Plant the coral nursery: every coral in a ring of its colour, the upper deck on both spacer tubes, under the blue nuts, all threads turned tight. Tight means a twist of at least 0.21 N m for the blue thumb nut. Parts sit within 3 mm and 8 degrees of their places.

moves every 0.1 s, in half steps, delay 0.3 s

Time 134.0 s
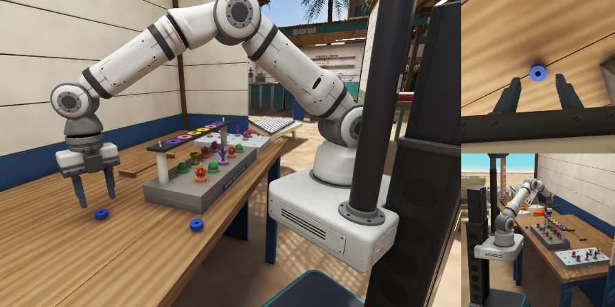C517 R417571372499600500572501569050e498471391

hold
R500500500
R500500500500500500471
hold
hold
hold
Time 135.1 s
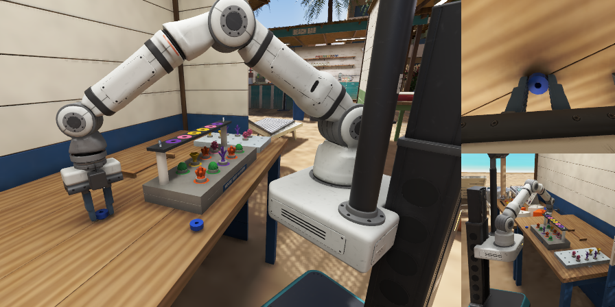C517 R417577373499600500572501569028e496473390

hold
hold
hold
R500500500
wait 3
R500482500
R502462500
R507434504500496500500
R514416510500492500500
R523406516500484500500
R534406522500478498500
R547410527500472498500
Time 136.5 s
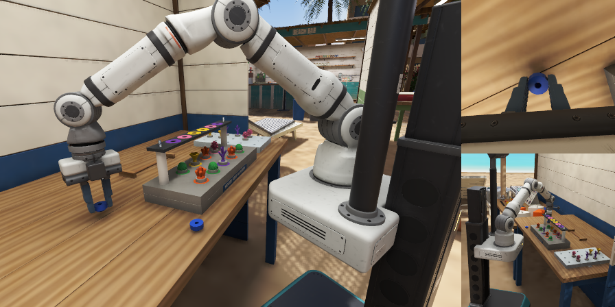C517 R418568373499600500571501570028e501467392

R556416534500468500500
R563424539500462500500
R566430542500458498500
R570438543500456498500
R572444544500456500500
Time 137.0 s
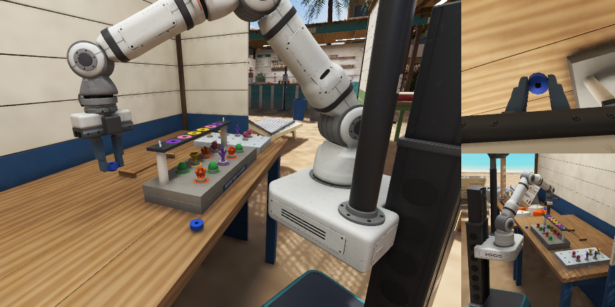C517 R429544380498600500553501585027e517451397

R566454542500460500500
R554466533500466498500
R536478523502476499500
R520488513502486499500
R509494506
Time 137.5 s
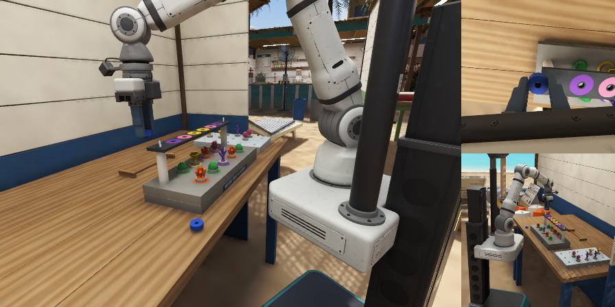C517 R447530391499600500517501598027e535440403

hold
hold
hold
hold
hold
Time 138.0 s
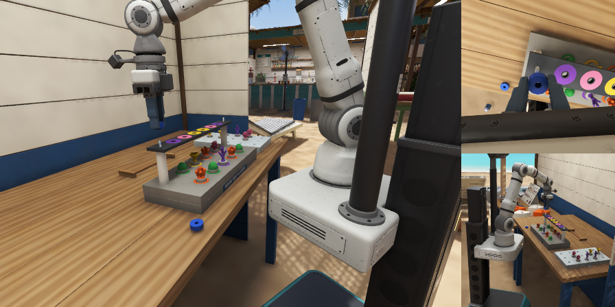C517 R450527393500600501509499600027e538438404

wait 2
R499516498
R499530498
R500536498
R500528500
R502522500
R500520500
R500518500
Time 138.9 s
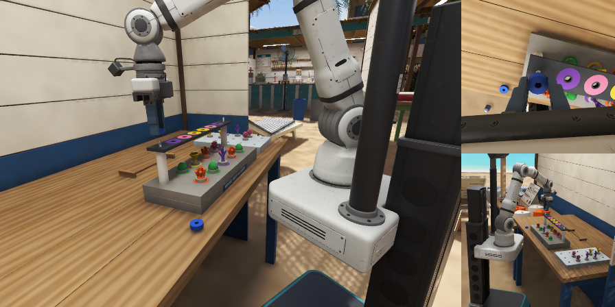C517 R450533393500600501509499600027e536439404

R500516500
R500510500
hold
hold
R500504498500546502500
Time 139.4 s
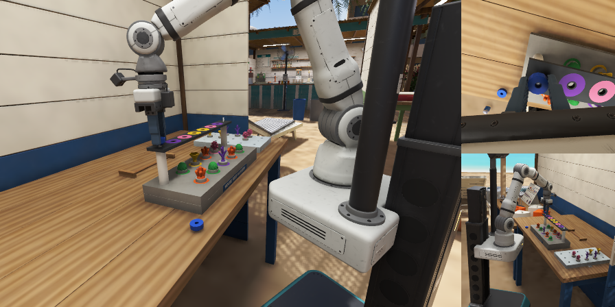C517 R450538393500600501508499600027e534440403

R500504498500592502500
R500504498500614500500
R500504498498618500500
R500504498498618500500
R500504498500618500500
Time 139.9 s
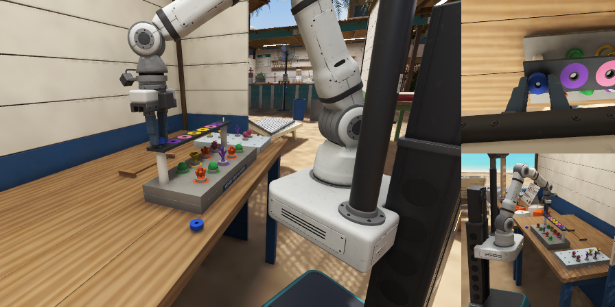C517 R450538393499600501557500582027e534440403

R500504498500616500500
R500504498498616500500
R500504498498618500500
R500504498500618500500
R500504498500618500500
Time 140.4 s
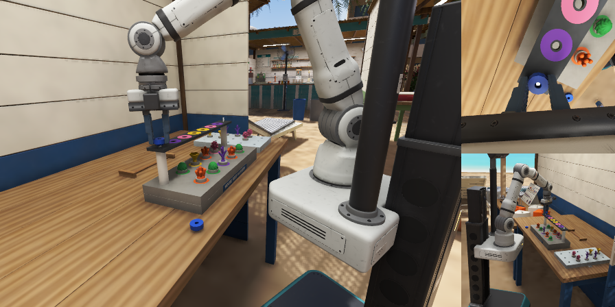C517 R450538393499600501600501493027e534440404

R500504498500618500500
R500504498500616500500
R500504498500616500500
R500504498500618500500
R500504498500618500500
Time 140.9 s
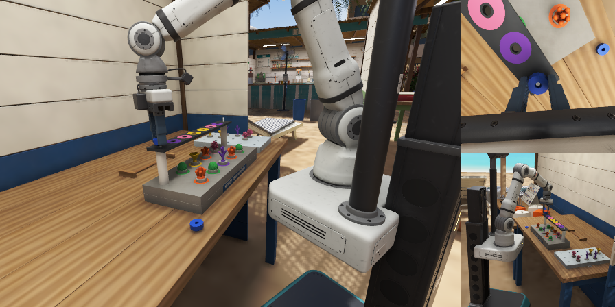C517 R450538393499600501543501410027e534440403

R500504498500618500500
R500504498500618500500
R500504498500616500500
R500504498500616500500
R500504498500618500500
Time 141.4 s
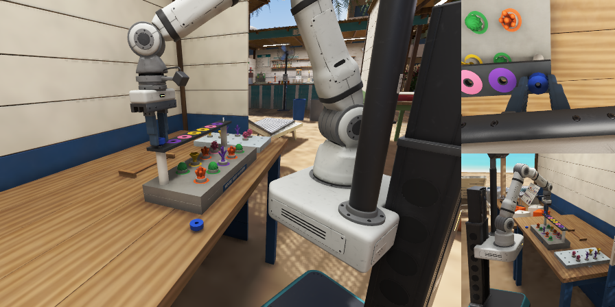C517 R450538393499600501444500417027e534440403

R500504498500618500500
R500504498500618500500
R500504498500618500500
R500504498500616500500
R500504498500616500500
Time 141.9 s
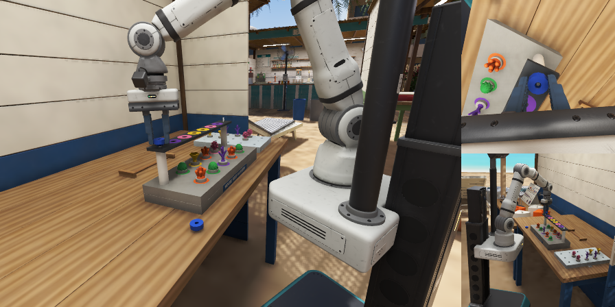C517 R450538393499600501400499507027e534440403

R500504498500618500500
R500504498500610500500
R500504498500570500500
R500504498500528500500
hold
